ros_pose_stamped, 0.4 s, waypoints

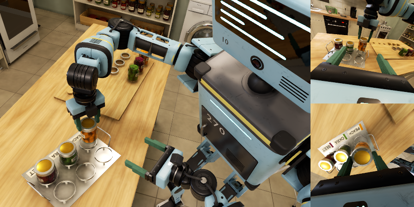R 489 -291 154, -1 1 -100, -99 -13 1, 58. L 407 -84 200, 42 -89 -17, -91 -42 0, 92. Base. Camera 648 208 786, -48 -53 -70, -83 54 16
right_pose: {position: {x: 0.4888, y: -0.2914, z: 0.1535}, orientation: {x: 0.750, y: -0.661, z: -0.007, w: 0.002}}
right_gripper: {position: 0.0582}
left_pose: {position: {x: 0.4068, y: -0.0839, z: 0.2004}, orientation: {x: 0.646, y: -0.411, z: 0.542, w: 0.345}}
left_gripper: {position: 0.0920}
base: {forward: 0.0000, left: 0.0000, turn_left: 0.000}

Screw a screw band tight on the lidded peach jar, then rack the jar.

right_pose: {position: {x: 0.4907, y: -0.2977, z: 0.1384}, orientation: {x: 0.898, y: -0.441, z: -0.003, w: 0.002}}
right_gripper: {position: 0.0487}
left_pose: {position: {x: 0.4067, y: -0.0837, z: 0.2006}, orientation: {x: 0.646, y: -0.412, z: 0.543, w: 0.345}}
